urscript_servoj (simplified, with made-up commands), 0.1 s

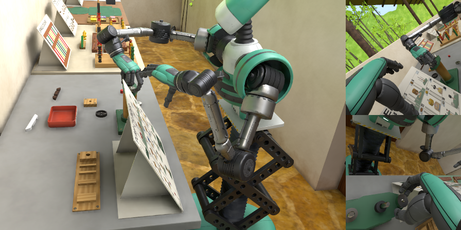R joints 102 29 -85 76 129 -96 -89, 473 -59 1011, 0 2 -100, -77 64 1, 35, tips 15 21 124, 24 72 125, 6 72 125, -10 40 66, -21 39 59. L joints 30 27 25 129 92 -94 -20, 410 206 1118, 31 -52 -80, -41 69 -60, 96, tips 15 12 123, 21 -106 124, 4 -106 125, -13 -107 122, -28 -104 102. Torso joints 230. Base. Camera 578 1174 1536, -20 -87 -46, -98 19 7
right: servoj([1.7735, 0.5078, -1.4904, 1.3320, 2.2556, -1.6811, -1.5460])
right: rq_move(161)
right: set_thumb([0.015, 0.021, 0.124])
right: set_index([0.024, 0.072, 0.125])
right: set_middle([0.006, 0.072, 0.125])
right: set_ring([-0.010, 0.040, 0.066])
right: set_little([-0.021, 0.039, 0.059])
left: servoj([0.5152, 0.4661, 0.4417, 2.2514, 1.6024, -1.6419, -0.3539])
left: rq_move(0)
left: set_thumb([0.015, 0.012, 0.123])
left: set_index([0.021, -0.106, 0.124])
left: set_middle([0.004, -0.106, 0.125])
left: set_ring([-0.013, -0.107, 0.122])
left: set_little([-0.028, -0.104, 0.102])
set_torso([0.230])
set_base([0.000, 0.000, 0.0000])

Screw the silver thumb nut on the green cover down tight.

right: servoj([1.8147, 0.3220, -1.5610, 1.1503, 2.2374, -1.9555, -1.9806])
right: set_thumb([0.015, 0.022, 0.124])
right: set_index([0.024, 0.071, 0.125])
right: set_middle([0.006, 0.071, 0.125])
right: set_ring([-0.010, 0.040, 0.065])
left: servoj([0.5118, 0.4643, 0.4433, 2.2516, 1.6029, -1.6420, -0.3563])
set_base([0.000, 0.000, 0.0001])
